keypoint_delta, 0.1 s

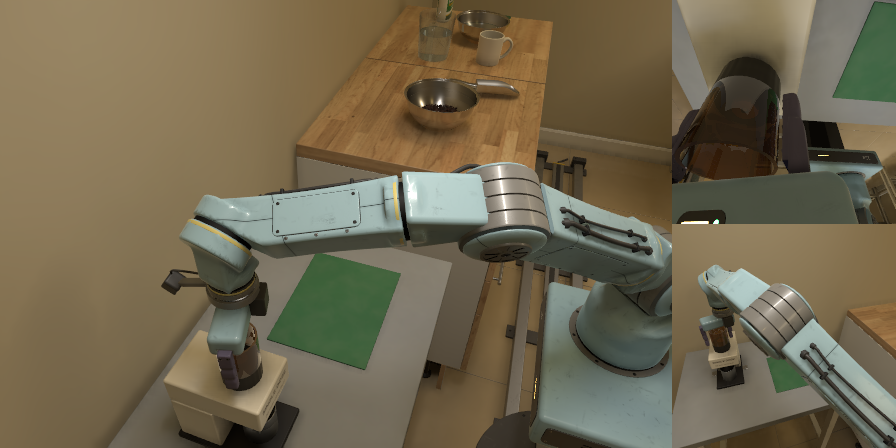R -136 602 459, 0 100 -1, 4 1 100, 72. Base. Camera 813, 0 65 76, 100 0 0

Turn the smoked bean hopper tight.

R485500497542500509459500493 B500500500
